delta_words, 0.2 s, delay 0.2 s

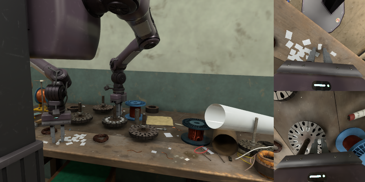R -95 304 960, 2 100 -1, 41 0 91, 12. L -334 348 705, 0 100 1, -94 0 -33, 24. Base. Camera 1123, 1 17 99, 100 -3 0

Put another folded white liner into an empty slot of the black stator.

R down 1 close 3 L left 1 down 4 tipaway 0 B500500500
